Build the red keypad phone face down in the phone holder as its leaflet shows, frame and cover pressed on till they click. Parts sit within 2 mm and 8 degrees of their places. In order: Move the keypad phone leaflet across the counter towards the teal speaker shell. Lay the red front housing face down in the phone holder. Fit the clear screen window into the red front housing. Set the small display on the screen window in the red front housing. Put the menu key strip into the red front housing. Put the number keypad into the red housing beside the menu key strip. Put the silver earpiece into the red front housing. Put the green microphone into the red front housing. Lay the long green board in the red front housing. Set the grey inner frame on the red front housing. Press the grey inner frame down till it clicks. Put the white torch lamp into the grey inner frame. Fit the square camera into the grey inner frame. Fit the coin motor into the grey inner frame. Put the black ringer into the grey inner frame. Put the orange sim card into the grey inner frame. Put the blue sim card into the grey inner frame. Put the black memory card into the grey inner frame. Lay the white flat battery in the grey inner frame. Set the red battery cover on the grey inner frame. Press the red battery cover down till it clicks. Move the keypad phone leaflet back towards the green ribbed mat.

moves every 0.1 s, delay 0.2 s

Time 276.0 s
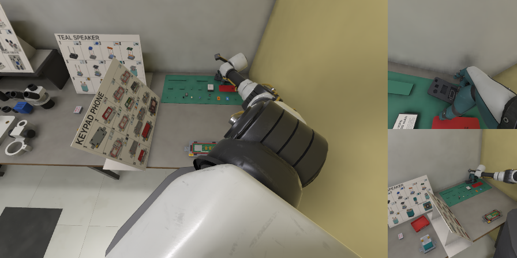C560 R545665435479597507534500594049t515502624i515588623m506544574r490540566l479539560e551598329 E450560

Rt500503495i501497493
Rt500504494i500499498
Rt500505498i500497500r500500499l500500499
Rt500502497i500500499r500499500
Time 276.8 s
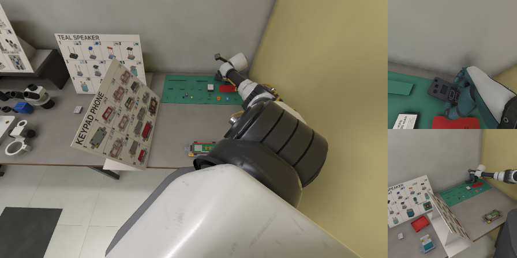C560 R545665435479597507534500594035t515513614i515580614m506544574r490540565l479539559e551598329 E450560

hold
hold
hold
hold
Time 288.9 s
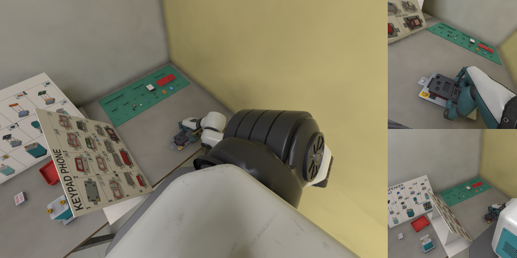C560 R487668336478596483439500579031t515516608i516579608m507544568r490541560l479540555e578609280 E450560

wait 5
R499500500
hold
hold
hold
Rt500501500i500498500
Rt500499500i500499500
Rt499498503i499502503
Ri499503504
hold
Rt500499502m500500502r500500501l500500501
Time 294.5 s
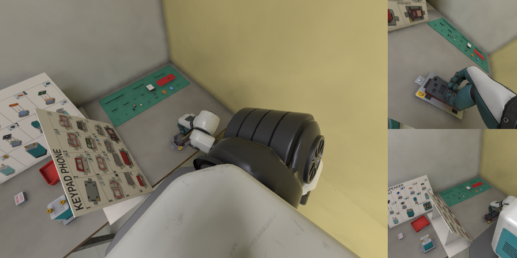C560 R488661337498600498437500578023t516529623i523566625m506567625r490540565l479539559e567618270 E450560

R500506499
R500508499t499496501i500502501
R501511499i500503501m501502501
R501513498t499495501
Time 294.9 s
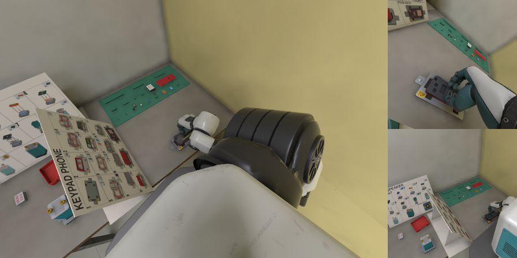C560 R488662338497600499437499578023t515529623i524566625m506567624r490540566l479539560e567618270 E450560

R502515498
R502516498t500494502i501504501m500502502
R502516499499500499500t500493502
hold
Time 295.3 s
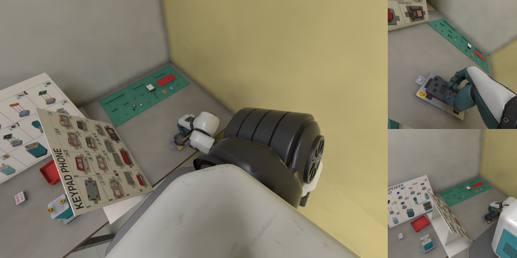C560 R487662338497600499437499578023t515529623i523566625m506567625r490540566l479539560e567618271 E450560

Rt500492502i501504500
R503516498i501505500
Rt500492503m500504502
Rt500491502
R502511499i500504501
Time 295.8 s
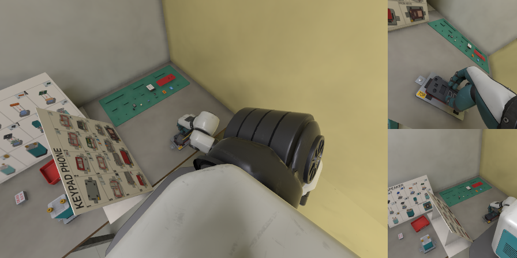C560 R487662338497600499437499577024t515528624i524567625m506566625r490540566l479539560e567618271 E450560

R501506499t500490502m500504502
R500499499t500489502i500502501
R500494499i500501501m500505502
R499493499i500499500
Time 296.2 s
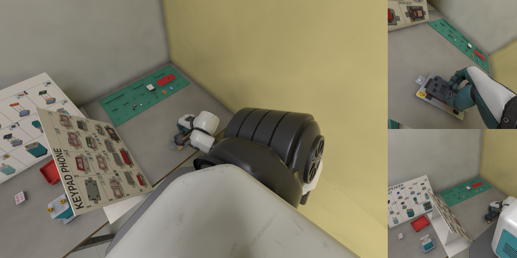C560 R488662338498600498437500578029t515525625i524571626m506567626r490540566l479539560e568618271 E450560

Rt500502499i500497499m500500499
R498497499t500506499m500497499
Rt500507499m500497499
Rm500498499
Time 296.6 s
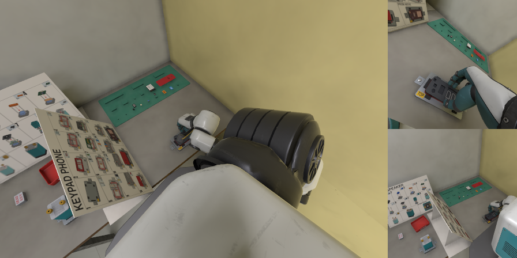C560 R488660337498600498437500578035t515520625i524569625m506570626r490540566l479539560e568617271 E450560

hold
hold
hold
hold
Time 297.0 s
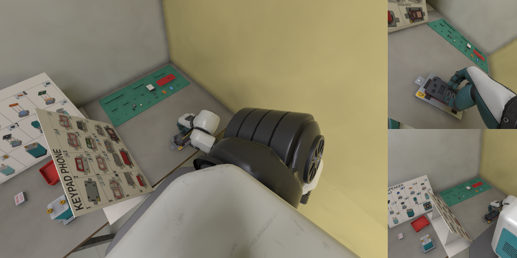C560 R488660337498600498437500578028t515526625i524568625m506568625r490540566l479539560e568617271 E450560

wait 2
Rt500499500i500501501
Rt500491501i499511502m499493496
Rt500479501i497520502m499481478
Rt500469499i495530499m500476459
Rt500474498i494523498m500486459
Ri494514497m501496474
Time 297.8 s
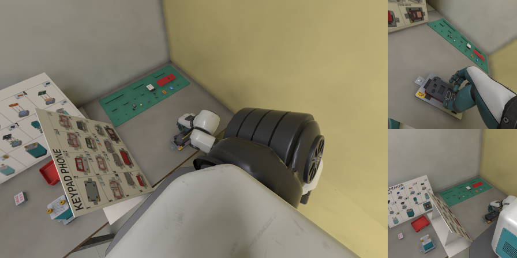C560 R488660337498600498437500578048t515506626i521590627m505547601r490540566l479539560e568617271 E450560

Rt500492498i496506498
hold
Rm500500499
hold
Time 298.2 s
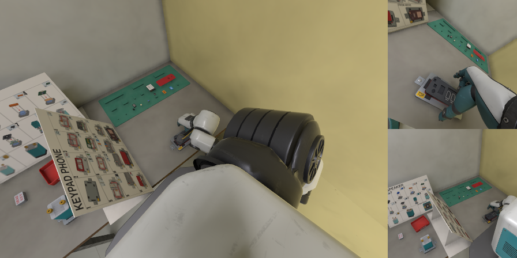C560 R488660337498600498437500578071t515488623i515605624m506543575r490540566l479539560e568617271 E450560

Rt500502500i500499500
R493499504t500515501i500488501
R485499510499500501500t500517498i500488501
R479499515499501501500t500515494i500489499
R477499517499501501500t501513486i500489489
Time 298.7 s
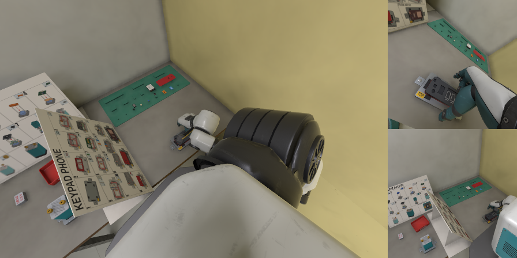C560 R486660338497600498437500578058t515497624i515596626m506543575r490540566l479539560e565619272 E450560

R477499517499501501500t501510485i501487482
R478499516499501501500t501511489i501490485
R478499516499501501500t501512495i501491493
R477498517499501501500t501511499i501490499
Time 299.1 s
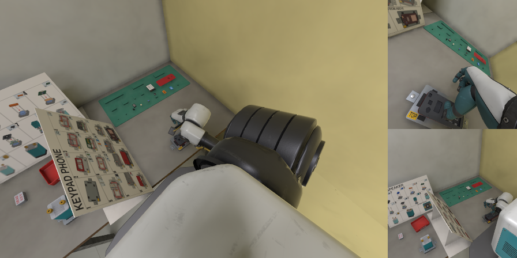C560 R478660345496600496438500579031t516515609i516579611m506543575r490540566l479539560e553625277 E450560

R477498517499501502500t501510500i501488500
R478499517i501489500
R478499517499501501500i500495500
R477499517499501502500i500499499
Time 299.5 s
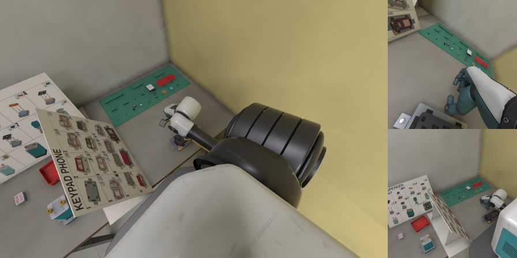C560 R469660352493600495439500579012t517528607i517566608m506543575r490540566l479539560e542628282 E450560

R478498516t500497499i501496498m500500499r500500499l500500499
R478498516499501501500t500500499i500498500m500501500r499500500
R478498516499501501500t500500499i500499500
R478499516499501502500t500505499i500496499m500500498r500501498l500500499
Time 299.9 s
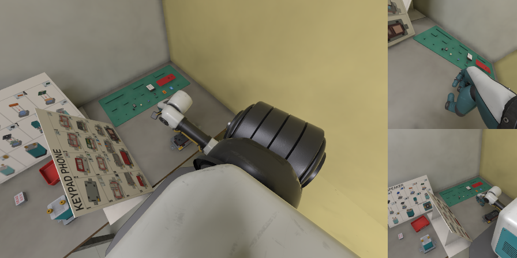C560 R459660361491599493440500580008t518529606i518561607m506543574r490540566l479539559e531629288 E450560

R478499517t500501500i500498499m501500500r500501500l501500500
R478499517499501502500t501504499i501495498m500500499r500500499l501500499
R478498516t500501500i500499500m500500501r500500501l500500501
R479498516499501501500t500500501i500502501l500500501
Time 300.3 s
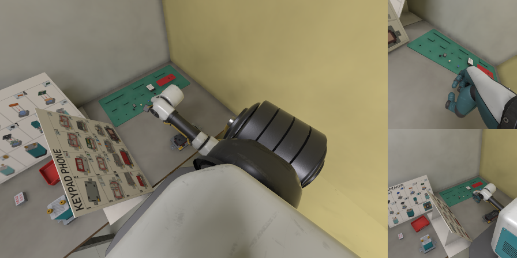C560 R451660367489599492441500581004t518532605i518559607m507543573r490541565l479539559e521628293 E450560

R478498516499501501500m500500501
R478498516499501502500
R479499516
R479498516500501502500
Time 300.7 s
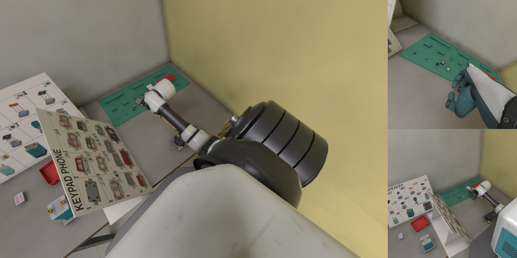C560 R442660374487599489442501581004t518533606i518560607m506543574r490540566l479539560e511626299 E450560

R479498515499501502500
R479498515
R480501515499501501500
R481506514
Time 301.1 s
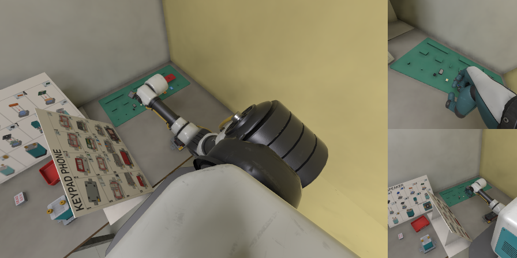C560 R433660381485598488443501582005t518533606i518561607m506543574r490540566l479539560e502621305 E450560

R487513509500501501500
R494518503
R500516499
R501507499
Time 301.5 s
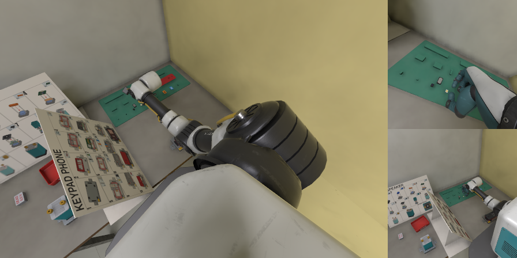C560 R427665386484598487443502582005t518533606i518561607m506543574r490540566l479539560e496618308 E450560

R501501499
R500499499
hold
hold
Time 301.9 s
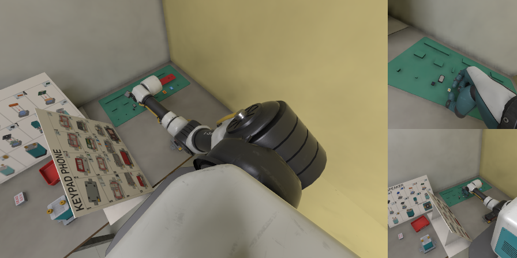C560 R427668387483598487444501583005t518533606i518561607m506543574r490540566l479539560e496618308 E450560

hold
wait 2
R502497498
hold
hold
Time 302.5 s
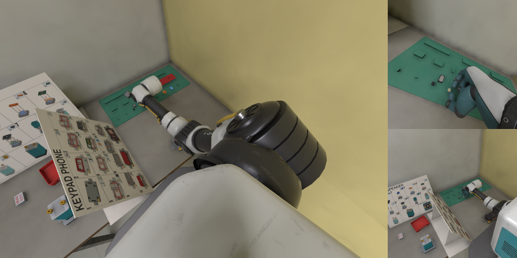C560 R427668386483598487444501583005t518533606i518561607m506543574r490540566l479539560e496618308 E450560

R500498498
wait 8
R497501498500500501500
R494504497
R495503497
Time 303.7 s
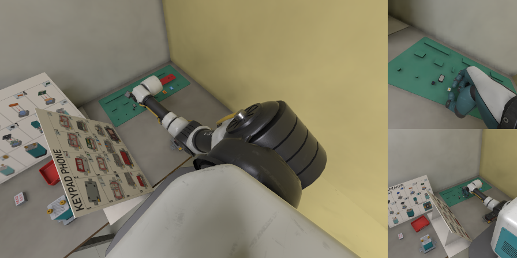C560 R427668386483598487444501583005t518533606i518561607m506543574r490540566l479539560e496618307 E450560

hold
hold
Rt500505500i500496500
hold
Ri500495500
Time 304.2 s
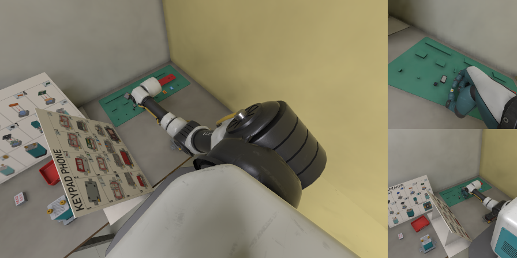C560 R425670386482598487444501583003t518534606i518560608m506543574r490540566l479539560e495618307 E450560

Ri501495500
Ri501495500
Rt500498499i500499499
Rt500501498i500499498m500500497r500500497l500500497
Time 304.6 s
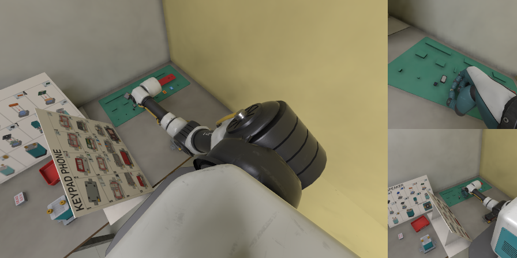C560 R425670386482598487444501583000t518537607i519556608m506543574r490540566l479539560e495618307 E450560

hold
Rt500503499i500496499m500500497r500500497l501500497
Rm500500497r500500497l501501498
Rm500500497l501501498
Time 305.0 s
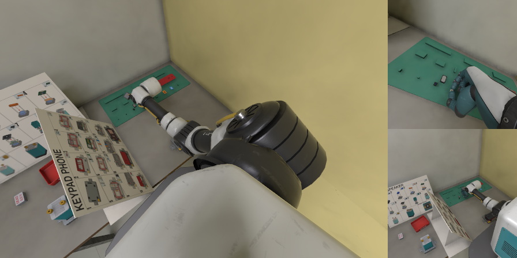C560 R425670386482598487444501583000t518536606i519555607m506543571r490540563l478539557e495618307 E450560

R500497498i501497498m500500497r500501497l500501498
R500491498
R501484497m500501498l500500499
R507482493
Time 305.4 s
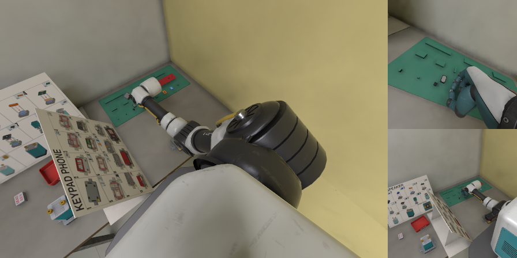C560 R425669386482598487444501583000t518536606i519554608m507544568r490541560l479540554e495618307 E450560

R514486486
R523493475
R530496467
R535498462
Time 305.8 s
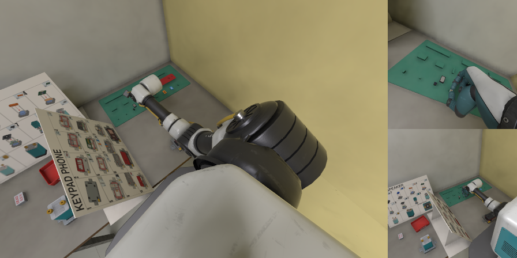C560 R429664382482598488444500583000t518536606i519554608m507545566r490541559l479540554e502622303 E450560

R537498461
R537500460499500500500
R538500459
R537499459
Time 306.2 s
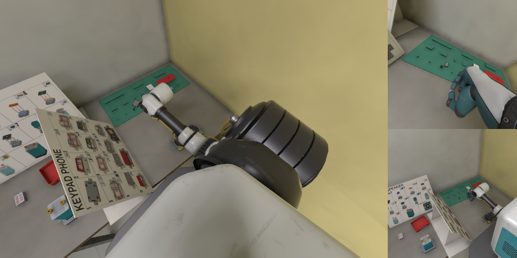C560 R443663367482598488444500583000t518536606i519554608m507545566r490541559l479540554e519629290 E450560

R537499460
R538499460
R537499461
R535499462
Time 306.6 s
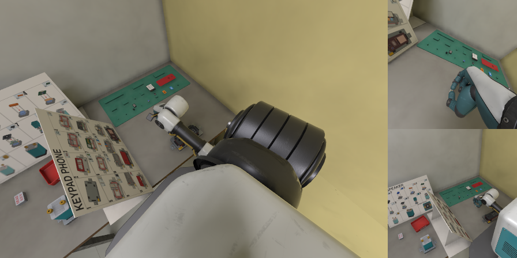C560 R459663350482598488444500583000t518536606i519554608m507545566r490541559l479540554e538630277 E450560

R531500465
R524501473
R516502481
R507502491
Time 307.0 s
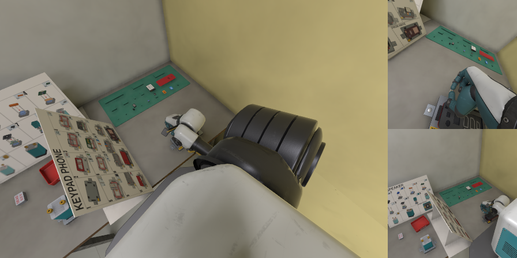C560 R473663335482598488444500583000t518536606i519554608m507545566r490541559l479540554e553625264 E450560

R501502497
hold
hold
R499499500
